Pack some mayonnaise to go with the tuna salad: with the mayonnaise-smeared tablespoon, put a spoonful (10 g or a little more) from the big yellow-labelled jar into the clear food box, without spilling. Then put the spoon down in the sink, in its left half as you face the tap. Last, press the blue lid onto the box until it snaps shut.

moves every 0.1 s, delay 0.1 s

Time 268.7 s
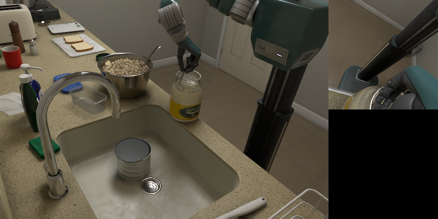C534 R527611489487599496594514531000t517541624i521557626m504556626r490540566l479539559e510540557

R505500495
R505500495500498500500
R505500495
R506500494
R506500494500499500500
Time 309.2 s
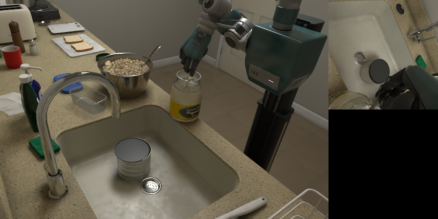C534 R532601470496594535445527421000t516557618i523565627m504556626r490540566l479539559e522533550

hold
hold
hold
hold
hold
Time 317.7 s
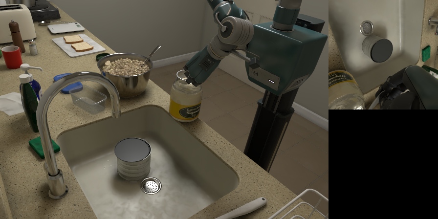C534 R533599453490559580441561447000t516557618i523565627m504556626r490540566l479539559e528522499

hold
hold
hold
hold
hold
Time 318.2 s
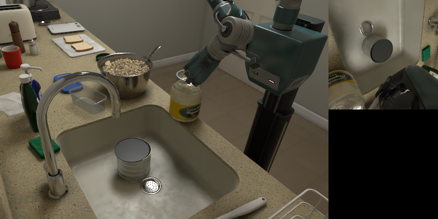C534 R533599453490559580441561447000t516557618i523565627m504556626r490540566l479539559e528522499

R503499499501501501500
R504499499502502501500
R504498498503502501500
R504499497504502500500
R504499496505502500500
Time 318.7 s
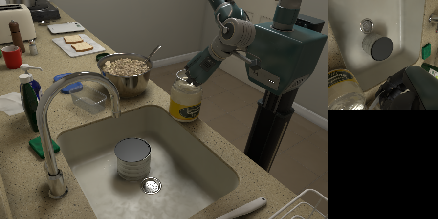C534 R534599452491556583439563451000t516557618i523565627m504556626r490540566l479539559e529522496

R503501494507501501500
R503502493508500501500
R503503492509500500500
R502503493509500500500
R501503495509500501500
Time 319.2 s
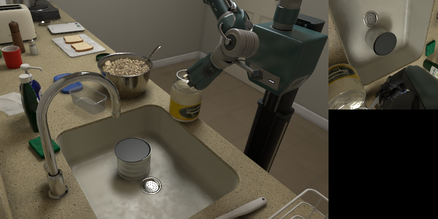C534 R535599449492544590438568461000t516557618i523565627m504556626r490540566l479539559e531524486

R501504496509500501500e506506480
R502504495510500500500
R502503495509500500500
R502503496509500501500
R501503496508500501500e498514484
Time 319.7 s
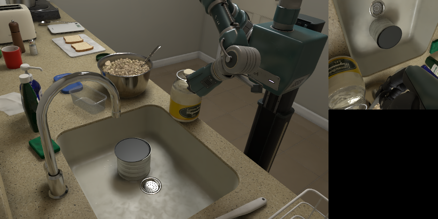C534 R535601447492528596437573473000t516557618i523565627m504556626r490540566l479539559e534528477

R501503497507500500500e494516488
R501502498505500500500e493513493
hold
R502500500
hold
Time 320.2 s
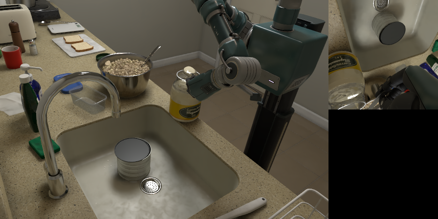C534 R535602446491521597437574478000t516557618i523565627m504556626r490540566l479539559e532533473

hold
hold
hold
hold
hold
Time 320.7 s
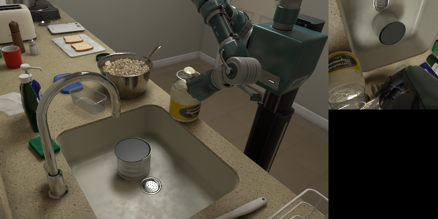C534 R535602446491521597437574478000t516557618i523565627m504556626r490540566l479539559e532533473

hold
hold
hold
hold
hold
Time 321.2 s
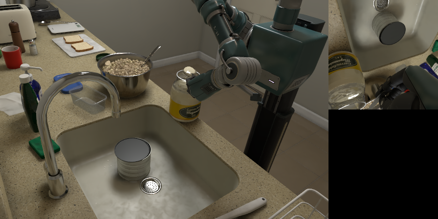C534 R535602446491521597437574478000t516557618i523565627m504556626r490540566l479539559e532533473

hold
hold
hold
hold
hold
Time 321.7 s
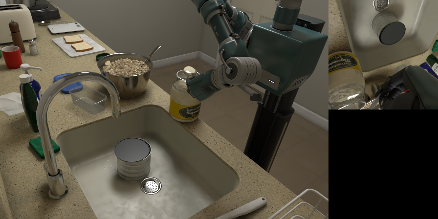C534 R535602446491521597437574478000t516557618i523565627m504556626r490540566l479539559e532533473

hold
hold
hold
hold
hold
